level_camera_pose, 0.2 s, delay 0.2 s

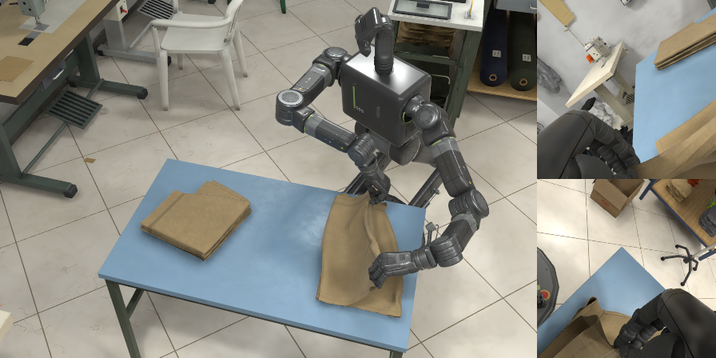R 339 1465 1426, -25 97 4, 96 25 -15, 0, tips 13 52 119, 21 57 125, 3 59 126, -13 51 122, -28 53 109. L 311 1416 1048, -33 94 2, 94 33 -7, 0, tips 15 -46 122, 23 -58 126, 4 -58 126, -13 -50 122, -28 -52 110. Base. Camera 1565, -1 70 72, 100 1 0
R585866606475597504596525485000t500500500i500500500m500500500r500500500l500500500 L578854512467594502594533493000t500500500i500500500m500500500r500500500l500500500 B500500500

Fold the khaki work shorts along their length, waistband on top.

R588874605471596504595529487000t508527482i499476488m502485493 L584866510461592502592539495000t507465478i497525487m501515493r500499500l500499500
